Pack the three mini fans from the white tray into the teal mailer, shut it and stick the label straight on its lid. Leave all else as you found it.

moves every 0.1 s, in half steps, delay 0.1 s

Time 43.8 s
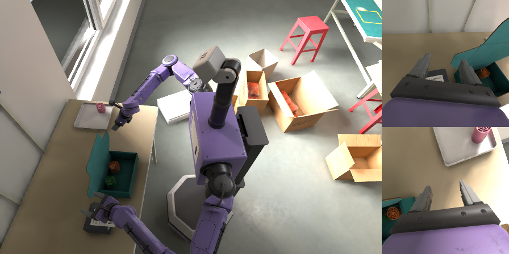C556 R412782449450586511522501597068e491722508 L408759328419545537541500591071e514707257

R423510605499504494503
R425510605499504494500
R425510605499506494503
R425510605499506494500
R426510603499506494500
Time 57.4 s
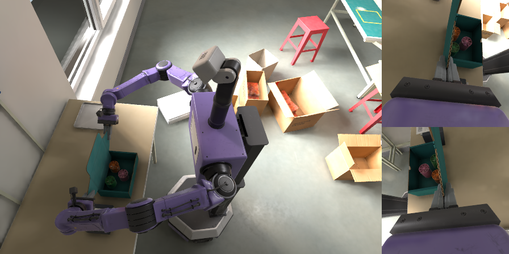C556 R409773415495567426400500506007e482726501 L404773343504567574600500494006e474693299

R514500498502536500500 L514500500500464500500
R517500497502542500500 L518500501500458500500
R517500497500546500500 L518500503500454500500
R517500495500548498500 L518500503500452500500
R517500493500548498500e527492519 L517500505500452500500
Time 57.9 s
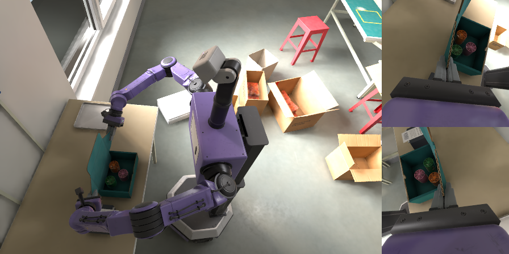C556 R412773415475567430406499533007e488724506 L407773344484567572598500521006e479683293

R518500491500548498500 L517500505500452500500
R516502490500548498500 L517500507500452500500
R514502488500548498500 L515500509500452500500
R513502486500548498500 L512500510500452500500
R513502486500548498500 L512500512500452500500
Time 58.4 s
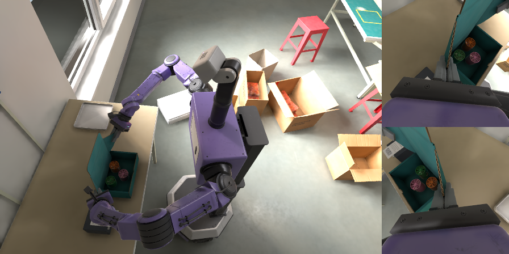C556 R415773413452567443423500564007e493722509 L411773345459567562584500554006e486677286

R511502486500548498500 L512500512502452500500
R509502483500548498500 L512500514502454500500
R509500483500550500500 L512500512502454500500
R507500483500550500500e468544462 L510500512500454500500
R505500483500548500500e463546453 L508500513500452500500
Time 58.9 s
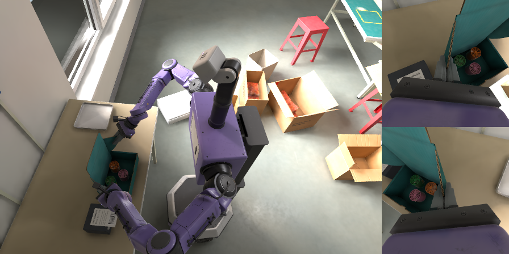C556 R418773410435567463451500587007e491727506 L414773348441567544560500580006e493688272

R505502483500548500500 L506500515502452500500
R505502483500548502500 L505500517503452505500
R507504483499548504500 L507502517503452507500
R507506483499548508500 L507504517502454511500
R509506483500546512500 L510506516504456513500
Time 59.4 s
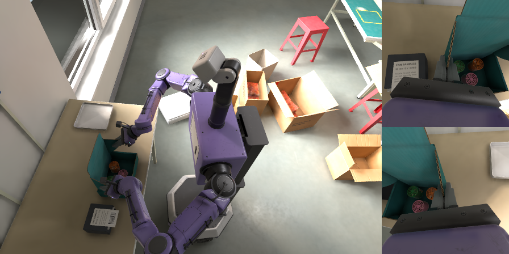C556 R419773406425565488484500599007e482736496 L416773351428566521528501596006e491698272

R513510484499542520500 L511508516505460521500
R516514487498534526500 L516512513506466527500
R520518491498522534500 L519518507504478535500
R521522495501510541500e506532477 L522520504505490543500
R523526498503502545500e516534487 L522524500502498547500
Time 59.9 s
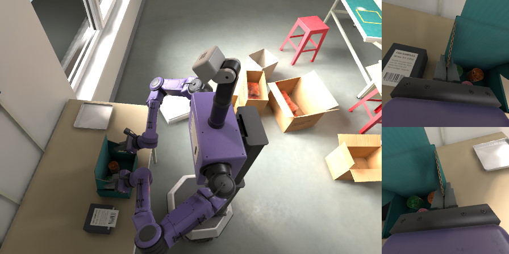C556 R422775404414550507509500600007e475741484 L419775353414551503503500600006e483704281

R522528500502500547500e520536487 L522526500502502547500
R522530500504498547500 L518528499502504547500
R520530501504498547500 L516528499500504547500
R518532501506494548500 L514528498498506546500
R514530500507494544500 L512528498499506544500
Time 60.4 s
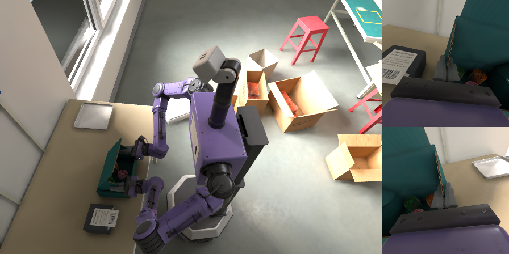C556 R426781403402517507508501600007e479748481 L423781353402517505505499600006e480715286

R510522502505496531500 L510520500499504532500
R506512501 L506510501499502516500
R504504501501500504500
R502502500
hold
R502502500500500500511
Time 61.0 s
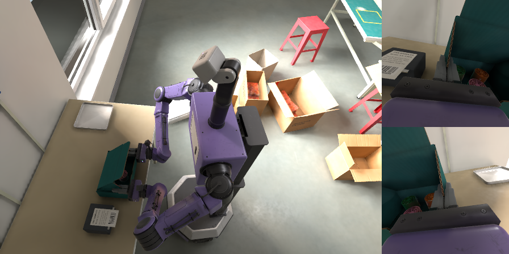C556 R427784404400500505505499600007e481752478 L424784352400500507507501600006e479723291

hold
hold
hold
R502500500
R522500500
R549500500
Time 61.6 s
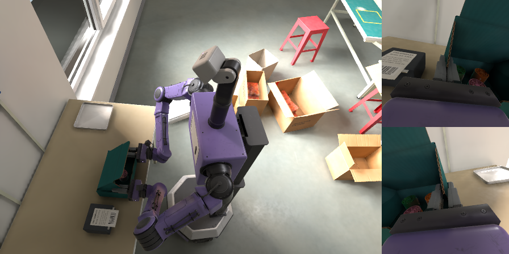C556 R428784404400500505505499600018e481752478 L424784353400501507507501600006e479723291

R579500499e535528506
R591496501502500498500e545532510
R576486521513504492500
R546474542525506486500
R516466560534508479500
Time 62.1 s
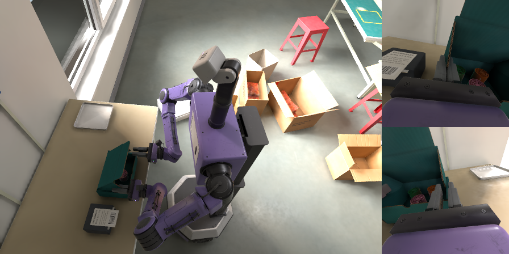C556 R443783405400503506506495600018e487757480 L424784352400500507507501600006e479723291

R499464565539508476505
R484460560539506476500 L500500500
R469458554537504474508
R451458540535500473500
R434460529535496471509
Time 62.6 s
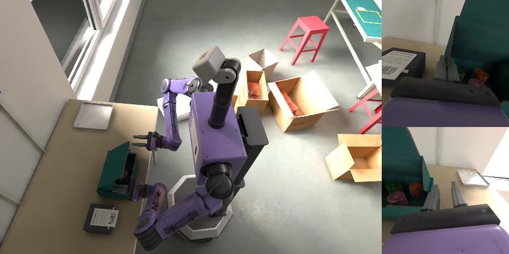C556 R441775417402518513506467594030e489749492 L424784352400500507507501600006e479723291

R423460522533492471500e477442527
R418460519534490469509e478444523
R416458516532490469500e479446519
R416458514532488469509e476450510
R416458514532488469500e475454504
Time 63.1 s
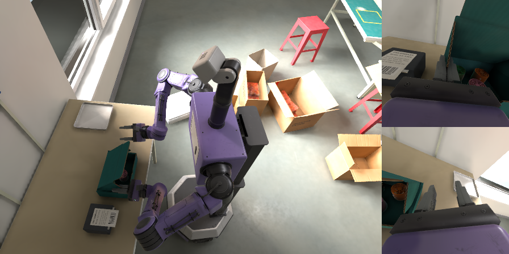C556 R425767422408536514491445583058e484737497 L424784352400501507507501600006e479723291

R419460513530488468507
R430462504530486468500
R447466491528484468500
R472470471526480468500
R494472452524476468500
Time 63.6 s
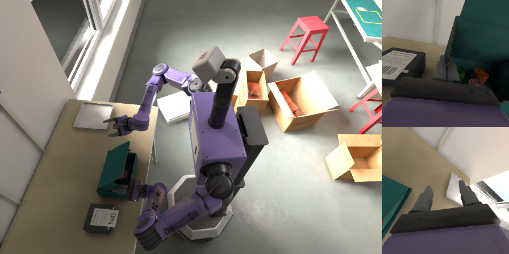C556 R409759423416553515469432567064e478728496 L424784352400501507507501600006e479723291

R517476438519472469500
R531478426517470468503e459480457
R540480422517470470500e458482450
R542480418517470470500e457482444
R542480420517470470500
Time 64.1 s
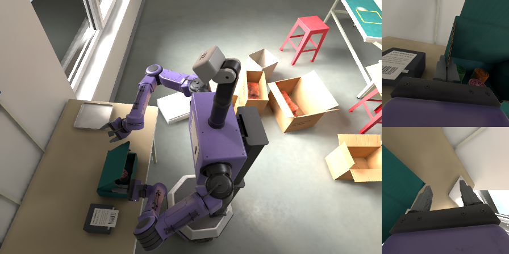C556 R414754409428569508442434548067e469723488 L424784352400501507507501600006e479723291

R544480420516470468500
R544480420516470468500
R544480420516470468500
R544480420515470470500
R542480422515470470500
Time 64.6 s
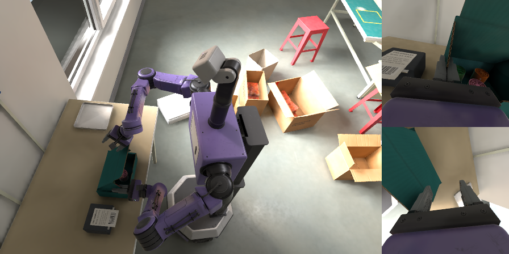C556 R423749392445583503420446525067e461717474 L424784352400501507507501600006e479723291

R540482432515474474500
R532484443512478478500e484484440
R522490463507486485500e491494458
Re497502483
hold
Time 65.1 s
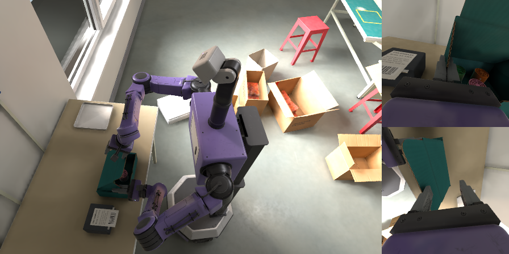C556 R430746379459591503409459506067e456712461 L424784352400501507507501600006e479723291

hold
hold
R510514500500500498500
R520530499501500496500
R529548499499500492500
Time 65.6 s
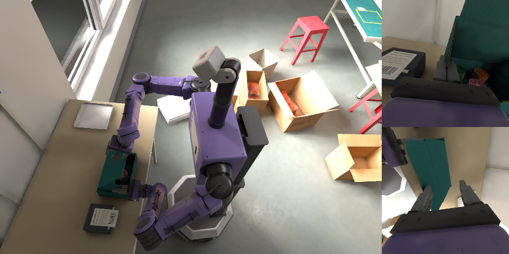C556 R430747379460592503409460506067e456712460 L424784352400501507507501600006e479723291

R531560499500500488500
R522570500499500484500
R512578500499500482500
R496574499499500482500
R486566502499500484500
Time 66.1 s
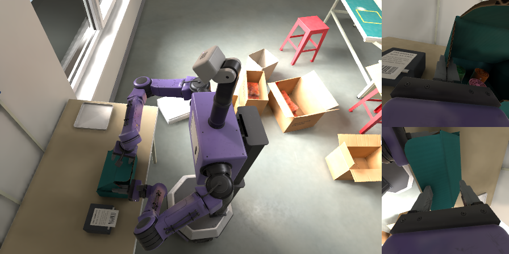C556 R435760379470595502405470506067e457719460 L424784352400500507507501600006e479723291

R477554502498500486500
R473544502500500488497
R475536502e505522495
R479528503500500498492e505520497
R486520502
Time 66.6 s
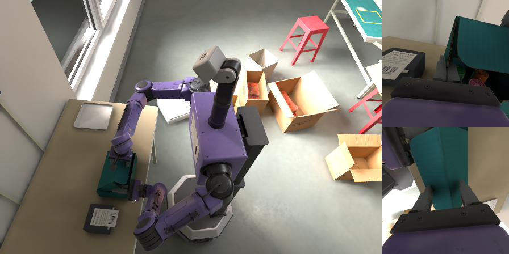C556 R431770379480598502402480506057e458725460 L424784352400500507507501600006e479723291

R490514500
R494510501
hold
hold
R498504502500502500490
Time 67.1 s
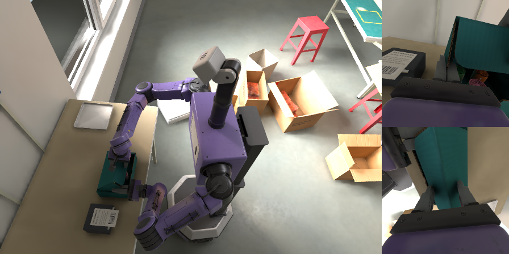C556 R430772379479598501402479506057e459727460 L424784352400500507507501600006e479723291

hold
hold
R502504500500500500500
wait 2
L500498500500500500510
hold
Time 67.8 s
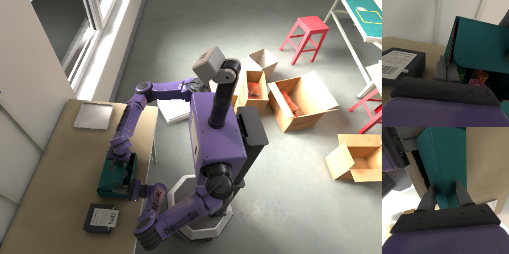C556 R429772379479598501402479506049e459727460 L424784352400500507507501600006e479723291

hold
hold
L504502499
L525502498
L551502496
L580500493
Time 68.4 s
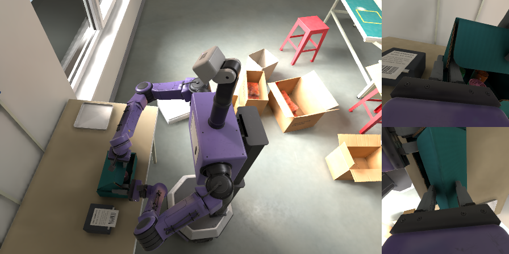C556 R429772379479598501402479506049e459727460 L425784352400500507507501600016e479723290

L594498485498502498511
L568490455494506487500
R502504500500500500500 L531480424486510473519
R506510501501500508500 L491472407484514465500
R512520500501500518500 L472474412482516461516
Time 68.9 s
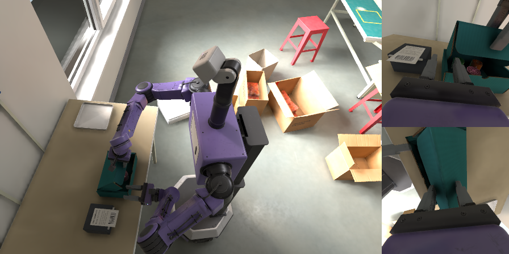C556 R429772379479598501403479506049e459727460 L440783346401507510510504599042e483720282

R518530499503500531500 L464476425483516459500
R520538499504500539500 L461478433481514456516
R518542499503500543500 L460478438481514456500
R516542499503500545500 L459478440483514457510
R514540500502500539500e507518495 L464480447484514461500
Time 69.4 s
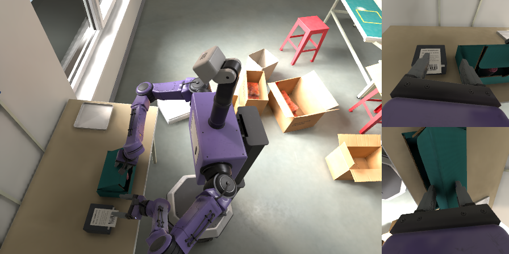C556 R433778379458591503410458506048e460729461 L433778329409538518524512596074e495691269

R510534500501500533500 L471482455487512467500
R508522499501500520500 L482490473491508478500
L490496486
hold
R500500500
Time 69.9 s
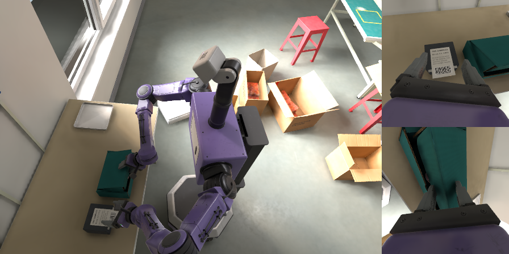C556 R435784379439579504421439505048e461732460 L428774321421557521534514593084e502676270

hold
R500500500500500498500 L502500500498500502497
R506498499498500486500 L504502499491502505500
R514496500499500471500 L511506498482506509494
R520496499497500459500 L515508496471508515500
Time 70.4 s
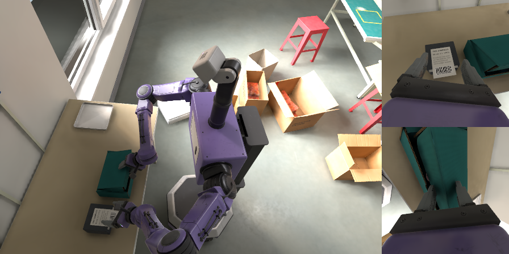C556 R435784379442582504419442505049e461732460 L428775321420557520535517592077e502675271

R524498500497500457515 L519510497464510518495
R525504498498500465500 L519512495462510520500
R524508500498500477516 L521514495460512520495
R522514500 L521512495460512522500
R520522499500500498508 L521512495460512522495
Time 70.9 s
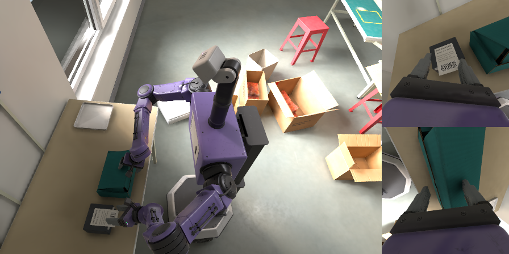C556 R441784378464593502407464506080e461733461 L432777320414550512537544581067e496676275

R516532499501500506500 L521512495460510522500e456520535
R512538500502500512500 L521512495460510520495
R508540499501500516500 L521512495460512520500
R504540499501500516500e511524496 L521510495460512520495
R502540498501500516500 L521512495460512522500
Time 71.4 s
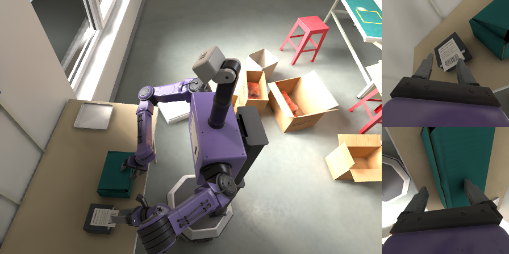C556 R443790378458591503410458506088e462736461 L436780319408539506535571561052e487680282

R502538500501500516500 L521512495460510522495
R500530500 L517514497462510522500
R500522500 L512516498462512520494
L506518499460512520500
R500506500500498500500 L500520500460512522495
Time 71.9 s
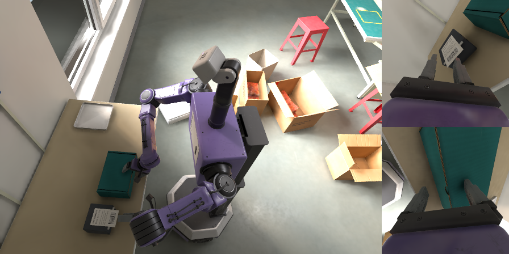C556 R443797378450587504414450506088e464740459 L440782318404526505526590534041e479689288

L494524501460510522500
L488528502462510520496
L485526504464510518500
L488522502471508515500
L492514501480506509500
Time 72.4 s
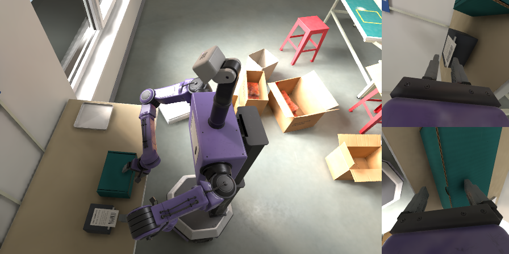C556 R443797378449586503414449505088e464740460 L438788318401513508513599505032e474700294

hold
hold
L500500500500500500500
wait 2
R500478500
R500452500498500498489
